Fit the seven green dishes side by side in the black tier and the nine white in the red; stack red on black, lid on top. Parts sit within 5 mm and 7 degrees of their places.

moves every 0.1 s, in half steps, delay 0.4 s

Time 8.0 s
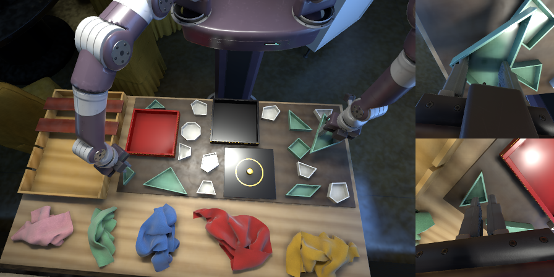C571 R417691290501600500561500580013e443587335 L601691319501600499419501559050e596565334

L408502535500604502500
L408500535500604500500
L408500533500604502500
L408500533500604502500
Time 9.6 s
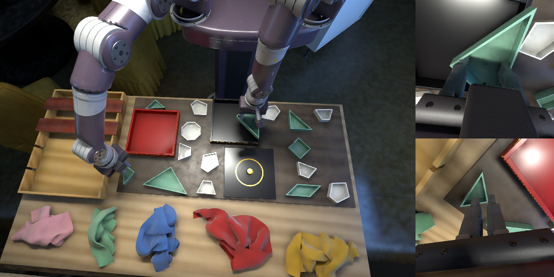C571 R417691290501600500561500580013e443587335 L534694340500600500600500492051e539567347

hold
hold
hold
R502512504 L502506504498500500500
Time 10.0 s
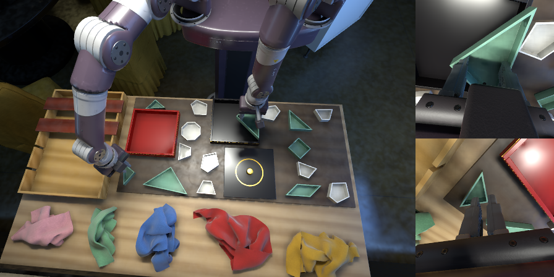C571 R417691290501600500561500580013e443587335 L534694340500600500600500493051e539567347

R502526504 L500512504
R502530504500500502500 L498518502
R502530500 L500522502
R502530500 L504524500
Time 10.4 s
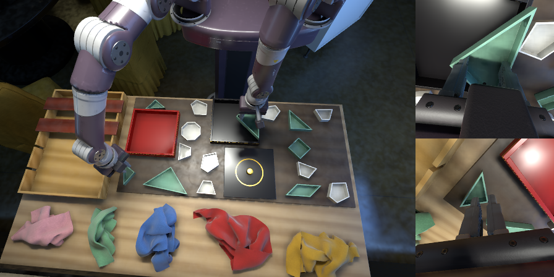C571 R417692290501600500561500580013e443588335 L534694340500600500600500493051e540568347

R502528502 L506524500
R502524502 L506522502
R502518502 L504516502
R502514502 L502510500
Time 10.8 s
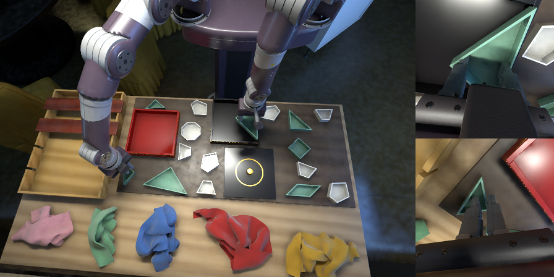C571 R417699290500600500561500580013e443593334 L534699340500600500600500493051e539572348

R502510502498500500487 L502506502500500502490
L502502502500500502490
L502500502500500500490
L504498502500500500490
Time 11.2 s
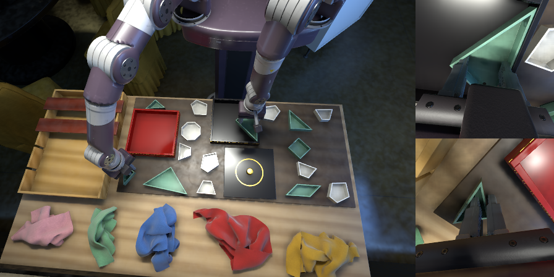C571 R417704290500600500561500580013e443598334 L534703340500600500600500493051e540577348

hold
hold
L502498502
R502492502 L502490502
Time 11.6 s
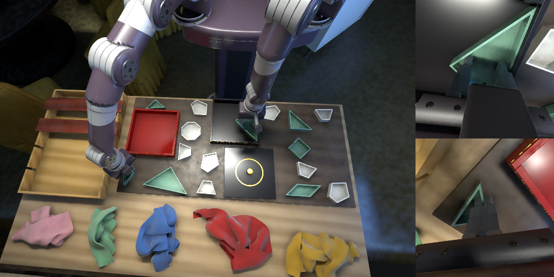C571 R417705290500600499561500580002e443600334 L534704340500600500600500493031e540578348

R502482502 L502478502
R502466502 L502462502
R502452502 L506450502500498500477
R502448502 L524444501500490500500
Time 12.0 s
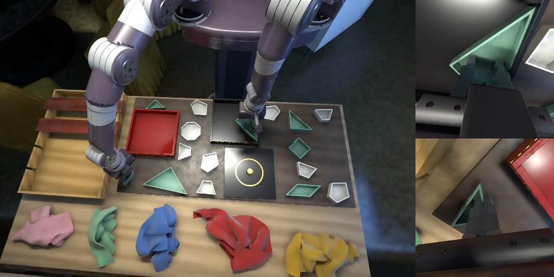C571 R417705290500600499561501580002e443600334 L534704340499600500600500493031e540578348

R506450502 L550446501500478500500
R528460510500492500500 L584462499500464500500
R553472519500482500500 L610482498500452498500
R588484531502468500500 L622494499500446498500
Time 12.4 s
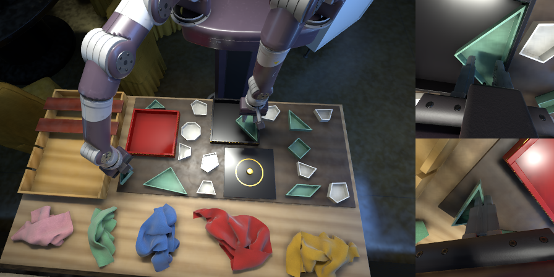C571 R417696290500600499561501580002e443591334 L536693340499600499600501496005e542567348

R616492538502458500500 L622498499500446498500
R628496543500456500500 L622504499500446498500
R630498545500454500500 L618508498500446498500
R628498545500454498500 L592510499500458498500
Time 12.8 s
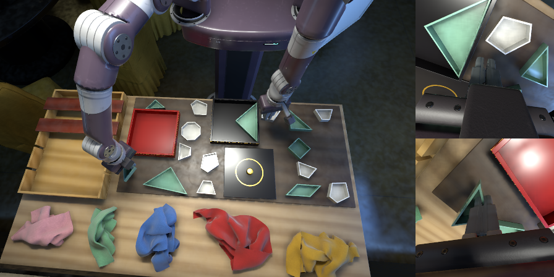C571 R425691293500600499553501585002e446583334 L554688339499600499597501523006e555562348

R628498543502454498500 L560512499500472496500
R628498543502454498500 L530508500500486496500
R628500543500454498500 L510502501
R628500543500454498500
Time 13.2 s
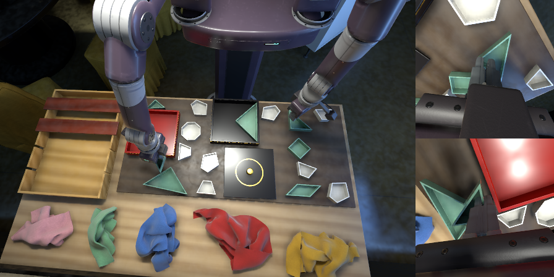C571 R452691301499600499521502598002e460572333 L579689338499600500581501559006e577563347

R628498543500454498500
R628498543500454498500
R628500543502452498500
R628504543502452498500
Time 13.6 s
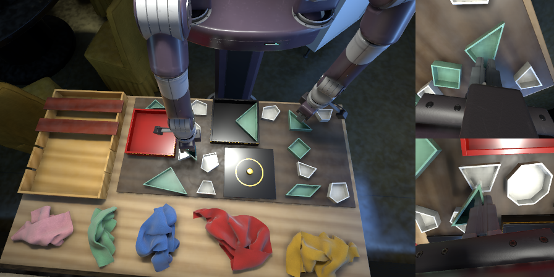C571 R480691310499600499487501599002e479567333 L585691338500600500575500566006e584565347

R624508541500456498500
R596512533500466498500
R563514523500478498500
R532510510500488496500
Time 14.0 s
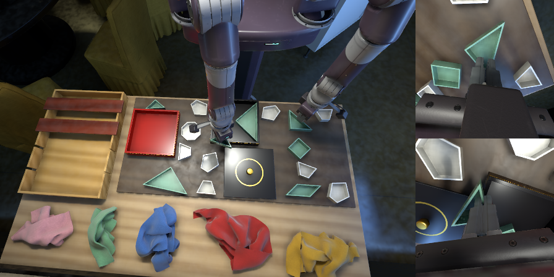C571 R508691319499600499453500588002e501566336 L585691338500600500575500566006e583565347

R510504503
hold
hold
hold
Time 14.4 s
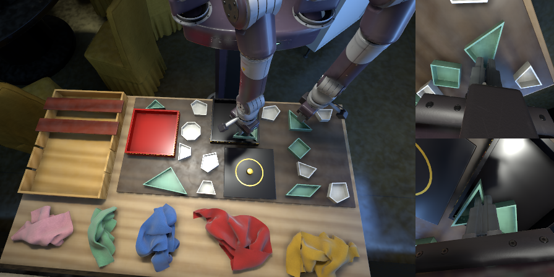C571 R527693325500600499435500576002e517569342 L585691338500600500575500566006e583565347

hold
hold
L496498502
hold
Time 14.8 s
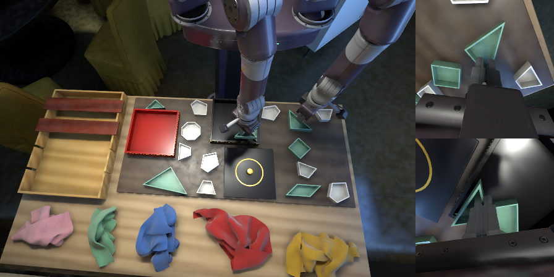C571 R527694325501600499434501575002e517569342 L585691338500600500575500566006e584565347

hold
hold
R498506500 L500512502
R498514500 L500528502
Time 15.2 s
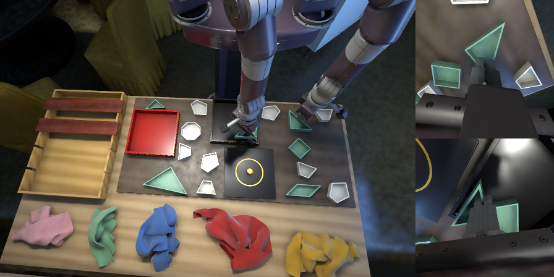C571 R527694325501600499434501575002e518569342 L585691338500600500575500566006e583565347

R498520500 L498532500
R500524500 L498530500498500500500
R502524502 L498530502
R504524502 L500530502
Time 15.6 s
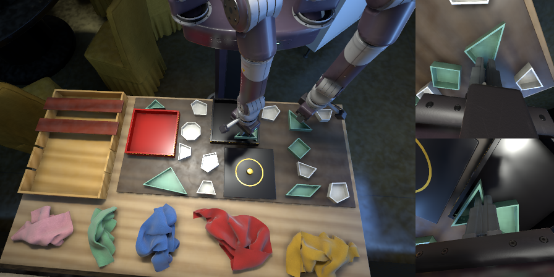C571 R527695325501600499434501575002e518571341 L585694338500600500575500566006e583568347

R504522502 L500524502
R506516500 L498518502
R502510500 L498514502
R500506500500500500510 L498510502500500500519
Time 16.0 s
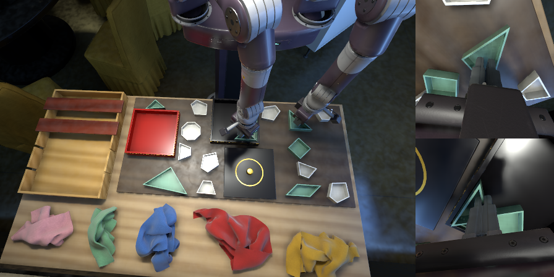C571 R528700325501600499434501575002e518575340 L585701337500600499575500566006e583574347

hold
hold
hold
L500498502498500500505
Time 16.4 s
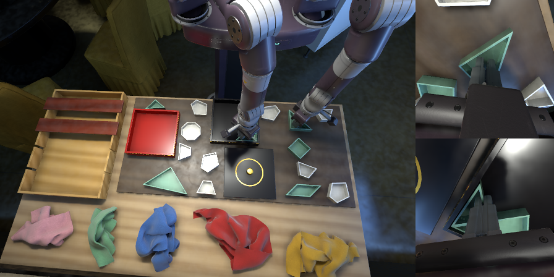C571 R529704324501600499434501575005e520579340 L585705337500600499575500566006e583579347

R498488502 L500492502
R498476502 L498482502500500500508
R498462502 L498464500
R496452500500500500519 L500452502
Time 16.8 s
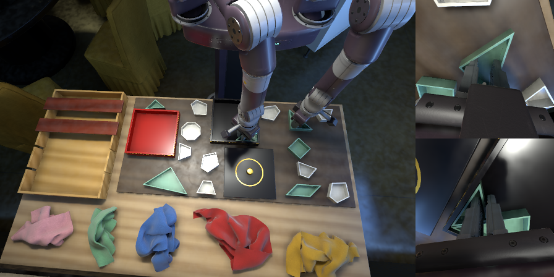C571 R529704324500600500434501575012e520579340 L585705337500600499575500566023e583579347

R480444491500506500500 L500466504
R459444478500514500500 L494482502
R432462460500524502500 L474472499
R411482447500532502500 L448456493
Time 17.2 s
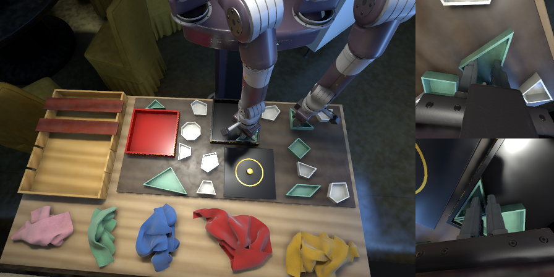C571 R529698324501600499434501575012e519575341 L585700337500600499575501566024e583575347

R399492442500536500500 L414466489
R397498442500536500500 L387486486
R399500440500536502500 L375498485
R401500441500536502500 L373500485
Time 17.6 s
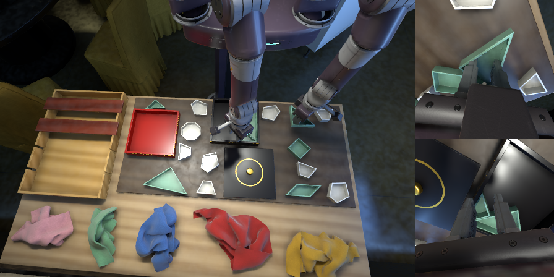C571 R515688316500600499448501585031e507565338 L580692337500600499575501566024e579566347

R401498443500536502500 L377500485
R407500447500534502500 L382500488
R430500458498526502500 L412500491
R455498474498516502500 L446500497
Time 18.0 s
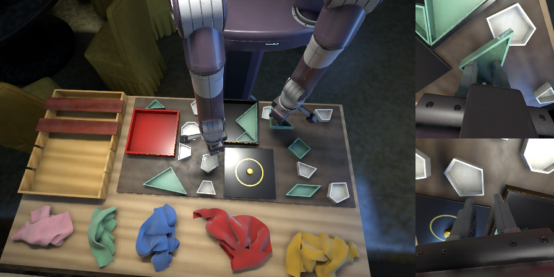C571 R496688305500600500469500595031e494567334 L557691333501600499575500566024e563564344

R471498482498512502500 L464500498
R475498485500510500500 L468500498
R473498485500510500500 L466500496
R473498485500510502500 L466500496
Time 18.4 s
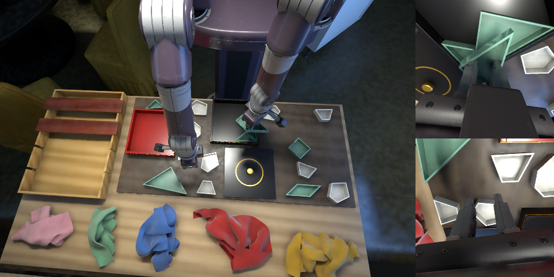C571 R479688294501600500490500600031e481570330 L535690330501600500575500566024e542564340

R469500482500512502500 L462500498
R448502467498520500500 L432502494
R422506454498528500500 L400506489
R426512458500526500500 L406512491
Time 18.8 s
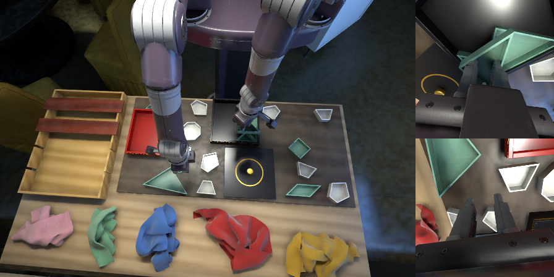C571 R473688291501600500498500600031e476572329 L527691329500600499575501566024e534564338

R447514471500520500500 L434514492
R477508485 L466508496
R496500498
R504496502
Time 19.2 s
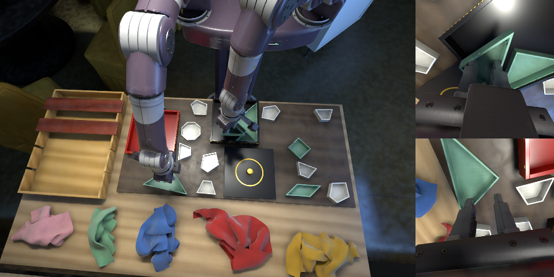C571 R459689283501600500514500599031e469578328 L511692328500600500575500566024e526567341

L504496502500500500500
hold
L500498500
hold
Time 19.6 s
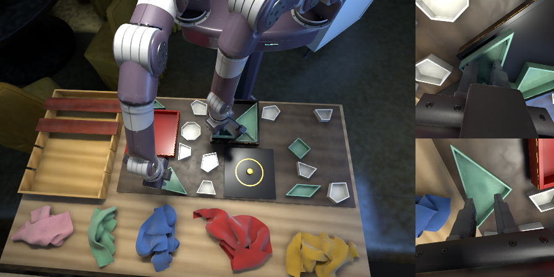C571 R454691280501600500520500598031e465583327 L504694327500600500575501566024e522571344

hold
hold
L502498502
hold
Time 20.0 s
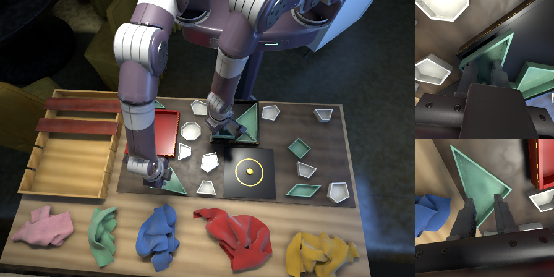C571 R454691280501600500520500598031e465583327 L504694327500600500575500566024e522571343

hold
hold
hold
hold
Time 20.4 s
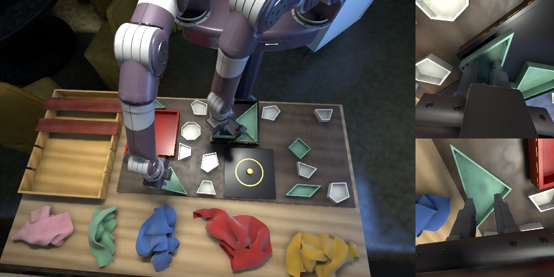C571 R454691280501600500520500598031e465583327 L504694327500600500575500566024e522571343

hold
hold
hold
hold
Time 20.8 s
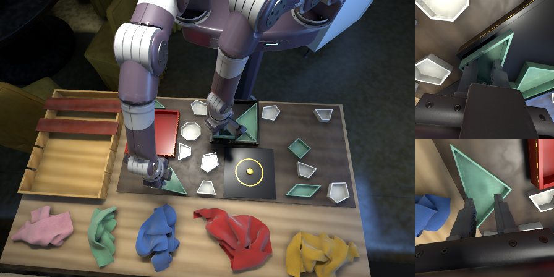C571 R454691280501600500520500598031e465583327 L504694327500600500575500566024e522571343

hold
hold
hold
hold
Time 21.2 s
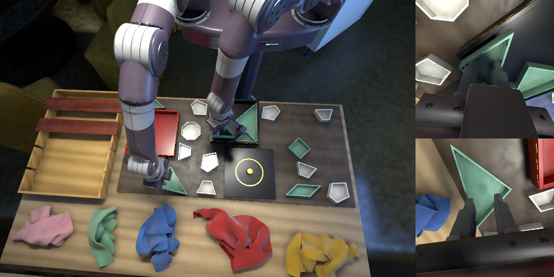C571 R454691280501600500520500598031e465583327 L504694327500600500575500566024e522571343

hold
hold
R502512502 L502506502498502500500
R502526502500502502500 L502514502498502502500
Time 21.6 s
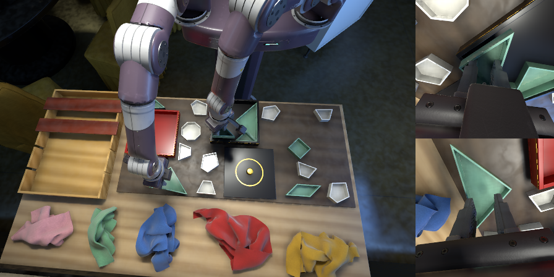C571 R454691280501600500520500598031e465583327 L504694327500600500575500566024e522571343

R504532502 L502520502
R504530500 L502522500
R504530502 L502524500
R502528502 L500524500
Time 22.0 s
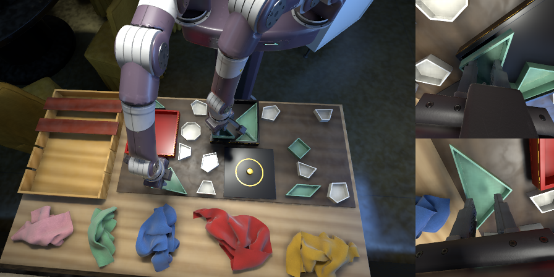C571 R454693280500600500521500598031e465584327 L504695327500600499576501565024e521571343

R502524502 L498520500
R502518500 L498516500
R502514502 L500510500
R502510502498500502519 L500506500500500500490
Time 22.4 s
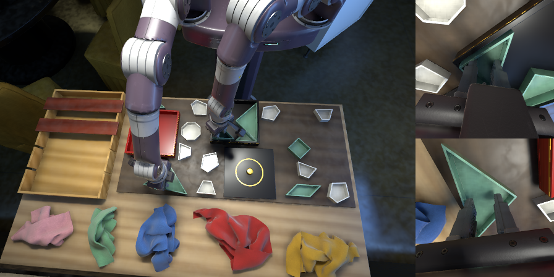C571 R455701280500600500521500598031e465591326 L504700326499600499576501565024e521576342

L500502502500500500490
L500500502498500500490
L502498502498500500493
hold
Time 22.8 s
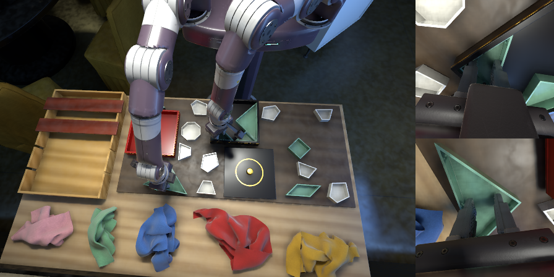C571 R455705280500600500521500598031e465596326 L504704326499600499576501565024e520580342

hold
R500498500500500500505
R500492500 L502490500
R502482502500500500508 L502478500
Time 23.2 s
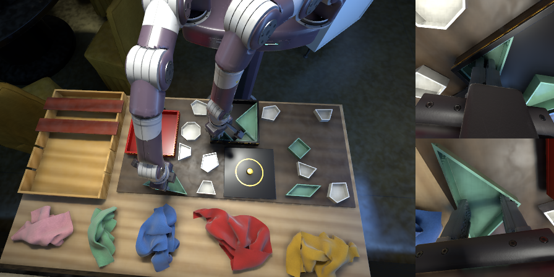C571 R455705280499600499521501598049e465596326 L504704326500600499576501565005e520581342

R502466502 L502462502
R502454502 L506448502500500500504
R502448502 L523442489502496500504
R506448504500502500500 L544444472502488500500
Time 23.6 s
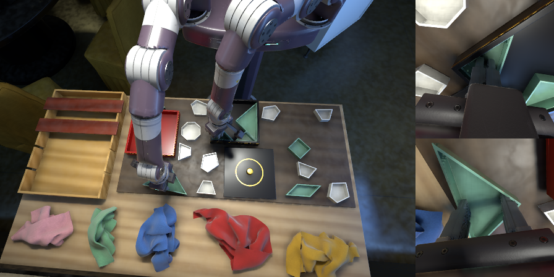C571 R454705280499600500521501598050e465596326 L504703326499600499576501565005e520580342

R519460517500518500500 L571462450500478500500
R534474536500540500500 L596482433500472500500
R555484559500568500500 L606494428500470500500
R572492580502590500500e538448508 L608496428500470498503e544500470
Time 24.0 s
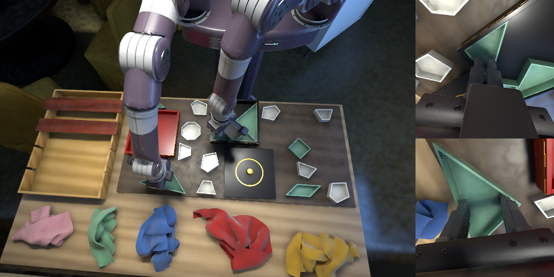C571 R455694280499600499522501598051e466585327 L508690323499600499573501568008e525568341

R579496590502598500500 L608498430500470498503
R579498590500600500500 L606498426500470500503
R579498588500602498500 L606500426500468500495
R579498588502602498500 L606500426498468500500
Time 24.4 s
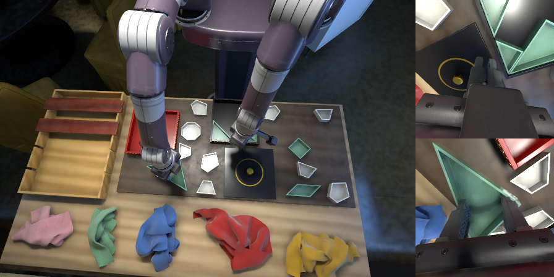C571 R466691291499600499564501577051e472574329 L529688308500600499557501582008e542566331

R579498590502600498500 L606500428498470498500
R579498590502600498500 L606500428498470498500
R579498588502600498500 L606504428500468498500
R577498588502600500500 L600508429500470498500
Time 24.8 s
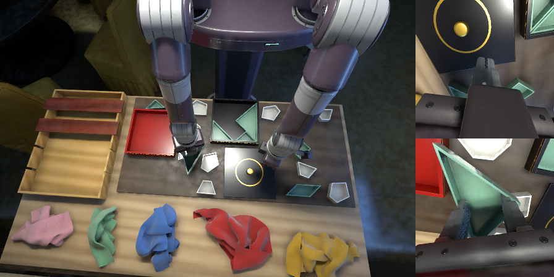C571 R481691308499600499598501520051e480568331 L549688293499600500539501592003e556568324

R577498586502600500500 L579512444498478498500
R579498586500600498500 L552514465498486500500
R579502588500600498500 L525508483498492500500
R574508584500596498500
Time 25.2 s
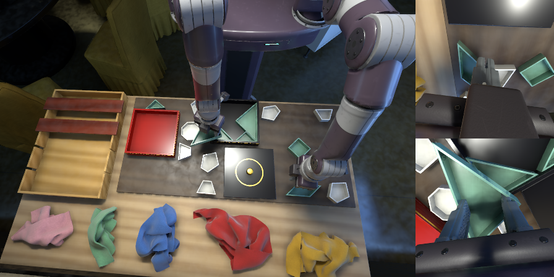C571 R498691327500600500585500447051e494565336 L572688277499600500517500599003e572574319

R557512565502576498500
R538512542502550496500 L498500502498500498500
R521508521500524496500
R508502508500508498500
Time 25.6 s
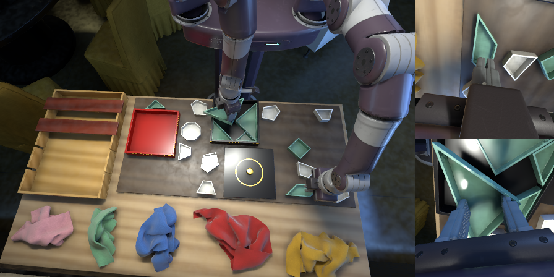C571 R516692346500600499525499403051e509565352 L582691270498600500508500600003e580582317

hold
hold
R502506500 L498512502
R502514500 L498524502
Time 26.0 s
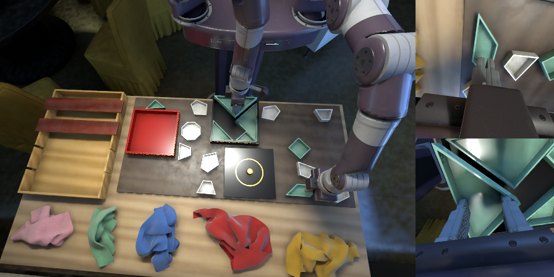C571 R523694354500600499493499400051e516568361 L582691270499600499508501600003e580582317

R500520500 L498530502500500498500
R500522502 L498530502
R500524504 L498530502
R502524504 L500530502
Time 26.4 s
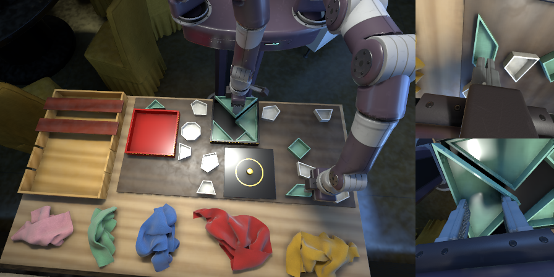C571 R523695353501600500493500400051e517568361 L582693270499600499508501600003e580583317

R502520504 L500526502
R504516502 L498518502
R502510502 L498514502
R502504502500500500490 L498510502498500500517
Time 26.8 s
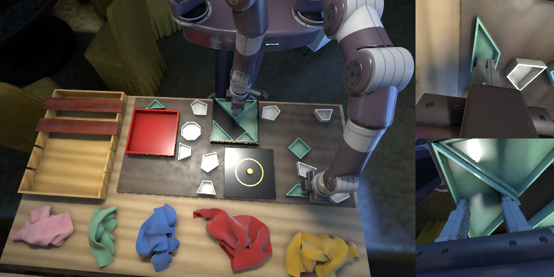C571 R524701354501600500493500400051e517574361 L582700270500600500508500600003e580590316

R502502502500500500490 L500504502
R500500502500500500490
R498498502500500500490
hold
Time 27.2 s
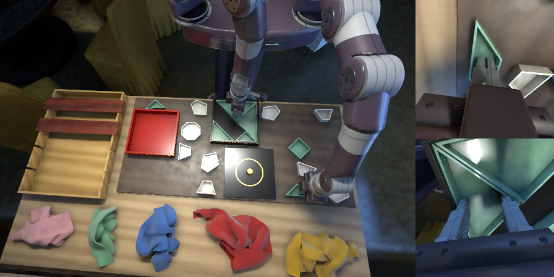C571 R524704354501600500493500400051e517578361 L581705270500600499508501600003e580594316

hold
L500498502500500500506
R500490502 L500492502
R500478502 L500480502500500500508
